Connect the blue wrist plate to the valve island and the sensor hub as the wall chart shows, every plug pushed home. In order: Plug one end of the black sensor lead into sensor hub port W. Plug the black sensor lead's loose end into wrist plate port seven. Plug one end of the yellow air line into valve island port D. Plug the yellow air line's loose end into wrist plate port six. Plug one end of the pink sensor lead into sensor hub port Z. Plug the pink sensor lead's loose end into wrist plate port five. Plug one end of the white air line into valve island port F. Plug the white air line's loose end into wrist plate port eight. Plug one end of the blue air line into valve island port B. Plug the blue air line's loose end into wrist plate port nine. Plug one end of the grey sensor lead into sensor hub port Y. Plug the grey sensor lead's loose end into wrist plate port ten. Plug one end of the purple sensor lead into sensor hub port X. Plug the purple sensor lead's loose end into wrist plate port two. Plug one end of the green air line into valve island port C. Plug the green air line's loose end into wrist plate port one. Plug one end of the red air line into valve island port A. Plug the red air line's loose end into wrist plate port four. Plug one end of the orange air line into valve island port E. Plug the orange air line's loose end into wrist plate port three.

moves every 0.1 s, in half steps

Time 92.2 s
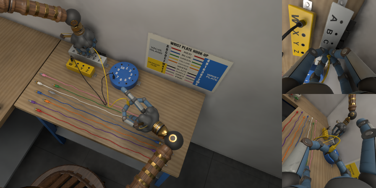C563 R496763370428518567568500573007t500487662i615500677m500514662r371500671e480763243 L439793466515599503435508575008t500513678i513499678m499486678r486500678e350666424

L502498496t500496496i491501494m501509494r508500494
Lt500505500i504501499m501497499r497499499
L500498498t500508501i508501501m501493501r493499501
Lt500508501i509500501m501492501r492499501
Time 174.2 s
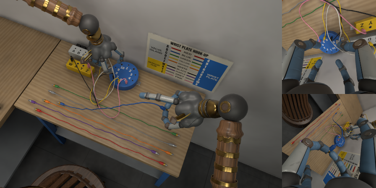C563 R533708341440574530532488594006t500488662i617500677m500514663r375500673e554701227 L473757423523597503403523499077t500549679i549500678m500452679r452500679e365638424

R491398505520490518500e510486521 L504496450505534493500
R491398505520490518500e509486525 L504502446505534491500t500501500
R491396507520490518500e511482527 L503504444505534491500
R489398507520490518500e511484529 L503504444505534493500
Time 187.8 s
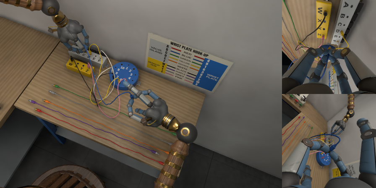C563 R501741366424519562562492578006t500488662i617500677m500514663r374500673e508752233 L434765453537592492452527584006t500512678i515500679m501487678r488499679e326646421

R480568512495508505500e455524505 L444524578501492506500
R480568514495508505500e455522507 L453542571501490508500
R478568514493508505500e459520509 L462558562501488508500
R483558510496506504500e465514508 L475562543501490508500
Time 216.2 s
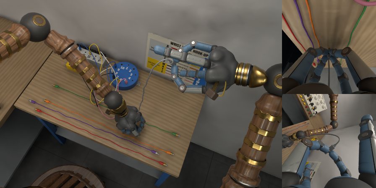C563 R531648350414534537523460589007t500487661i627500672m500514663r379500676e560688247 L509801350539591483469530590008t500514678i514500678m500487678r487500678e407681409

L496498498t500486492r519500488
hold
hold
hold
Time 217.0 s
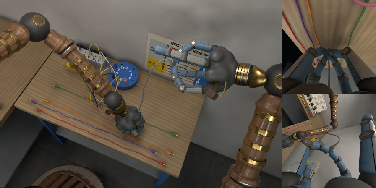C563 R531648350414534537523460589007t500487662i629500671m500514663r379500676e560688247 L508800350539591483469530590008t500514678i514500678m500487678r487500678e407681409

L477448509e488458517
L466426512e479438524
L457414519
L451416526500500502500
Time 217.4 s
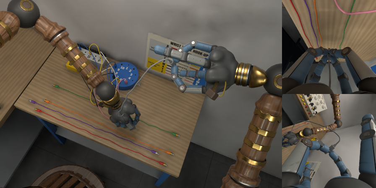C563 R531648350414534537523460589007t500487662i629500671m500514663r379500676e560688247 L501783354539590484469530590008t500514678i514500678m500487678r487500678e399669415

R494504499 L445422536500500504500
R487526505498502502500 L442434548e447424524
R481552508497506506500 L441448559502502504500
R475576511495508507500e476564485 L438462567501502506500
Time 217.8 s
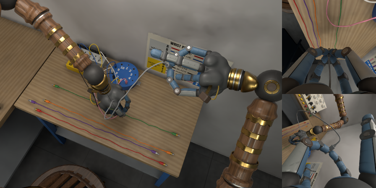C563 R528656351414532539527462589007t500487662i629500671m500514663r379500676e558694246 L489769365537592484469528591008t500514678i514500678m500487678r487500678e386653421

R468590514493510507500e468572482 L437474573501500506500i479502487
R466596514493512509500e462578483 L436486579501500506500
R466596514495512509500e458578483 L436492581501500508500
R468596514495512507500e455572485 L438494579501500508500
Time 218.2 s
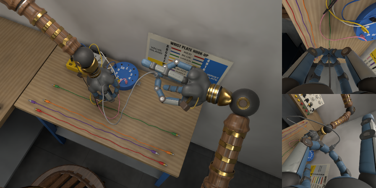C563 R522675355415528545536468588007t500487662i629500671m500514663r379500676e550711241 L476767381533593485467526591008t500514678i514500678m500487678r487500678e372642423

R468598514493510507500e453570486 L438494579501502506500
R468598514493510509500e451568488 L438494579501500506500
R466596516493512509500e447566488 L438494581503500506500
R466594514493512507500 L438494579503500506500
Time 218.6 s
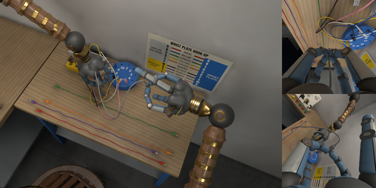C563 R515700359418524551546476585007t500487662i629500671m500514663r379500676e537728237 L461765401528595487466523591008t500514678i514500678m500487678r487500678e359638424

R468596514493512507500 L439494577501500506500
R468596514491510507500e442554493 L438494579501500506500e448506500
R468596514491510507500e442548493 L440496580501500506500e456504497
R470596515493512507500e438550495 L440498580503500506500e460506497
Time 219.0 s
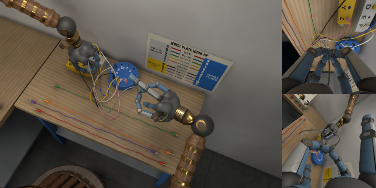C563 R508722363421521557555485582007t500487662i629500671m500514663r379500676e523741235 L448765420524596488465520592008t500514678i514500678m500487678r487500678e346637423

R468596514493512507500e434548496 L441504578503500508500i479500487r520500488e466512498
R468596512493510507500e434544500 L445516576503500508500e478520499
R470598513493510507500e433540502 L449530573503500508500e492528503
R470598515491512507500e431536504 L456550565505500511500e507538505
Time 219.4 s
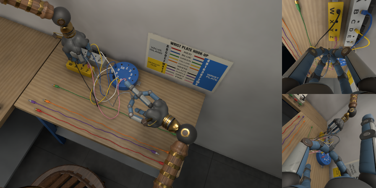C563 R502744367424518563563492578007t500487662i629500671m500514663r379500676e506753234 L435770437518598489464517592008t500514678i514500678m500487678r487500678e339641423

R470592513491512507500e435530506 L465564556505500513500e523546507
R475578509493508507500 L477564538505500511500e533546508
R483560508495506505500 L489552523505500507500e530536506
R487540505496504502500 L495536511503500506500
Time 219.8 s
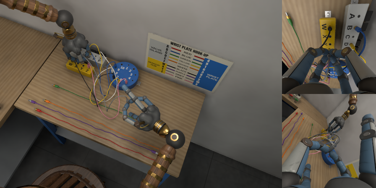C563 R497761370427517567568499574007t500487662i629500671m500514663r379500676e492759235 L431783445511599491464513592008t500514678i514500678m500487678r487500678e343650424

R492524499496504500500 L498524504504500504500
R494510497498502500500 L498510500
hold
hold
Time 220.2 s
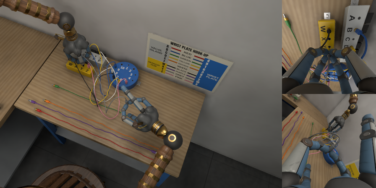C563 R496763370428517568569500573007t500487662i629500671m500514663r379500676e489760236 L430786446510599492463511592008t500514678i514500678m500487678r487500678e345652424

hold
hold
R500500496
R501500494 L500498496
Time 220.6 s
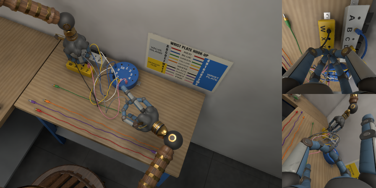C563 R496763370428517567568500573007t500487662i629500671m500514663r379500676e489760236 L430786446510599492463511592008t500514678i514500678m500487678r487500678e345652424

R503500494 L502496496
hold
hold
hold
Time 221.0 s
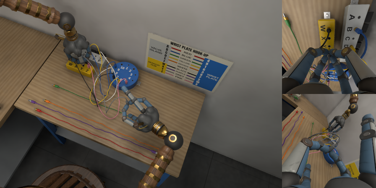C563 R496763370428517567568500573007t500487662i629500671m500514663r379500676e489760235 L431786446510599492464511592008t500514678i514500678m500487678r487500678e345652424

L498510498
L496520498e498534500
L498518498e496540500
L500512498e498532500
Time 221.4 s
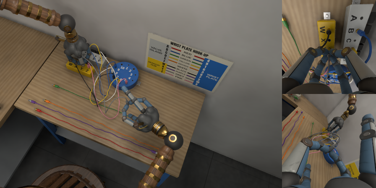C563 R496763370428518567568500573007t500487662i629500671m500514663r379500676e489760235 L430789446510599492464511592008t500514678i514500678m500487678r487500678e344656424

Re506496501 L502508496e502520500
L503506494e502514498
Re504492502 L500506496
L498508496
